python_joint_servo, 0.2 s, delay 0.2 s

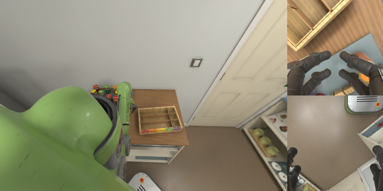R joints 30 -36 91 64 105 164 -15, 379 -370 1065, 0 0 -100, 0 100 0, 126, tips 18 -74 147, 18 74 147, -18 74 147, -18 -74 147. L joints 42 -15 49 84 106 165 67, 354 441 990, 1 -1 -100, -100 -7 -1, 14, tips 19 15 146, 18 -15 146, -18 -15 146, -18 15 146. Torso joints 823. Base. Head 42 47. Camera 91 54 1670, 51 46 -73, 67 -74 0
right.servo_j([0.527, -0.632, 1.580, 1.113, 1.838, 2.871, -0.260])
right.gripper.move(0.126)
right.move_thumb(0.018, -0.074, 0.147)
right.move_index(0.018, 0.074, 0.147)
right.move_middle(-0.018, 0.074, 0.147)
right.move_ring(-0.018, -0.074, 0.147)
left.servo_j([0.736, -0.267, 0.861, 1.472, 1.842, 2.877, 1.175])
left.gripper.move(0.014)
left.move_thumb(0.019, 0.015, 0.146)
left.move_index(0.018, -0.015, 0.146)
left.move_middle(-0.018, -0.015, 0.146)
left.move_ring(-0.018, 0.015, 0.146)
torso.move(0.823)
base.move(0.000, 0.000, 0.000)
head.move(0.733, 0.822)

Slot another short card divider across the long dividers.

right.servo_j([0.526, -0.632, 1.580, 1.113, 1.838, 2.870, -0.259])
left.servo_j([1.009, -0.188, 0.800, 1.447, 1.843, 2.856, 1.193])
left.move_middle(-0.018, -0.015, 0.147)
head.move(0.730, 0.821)
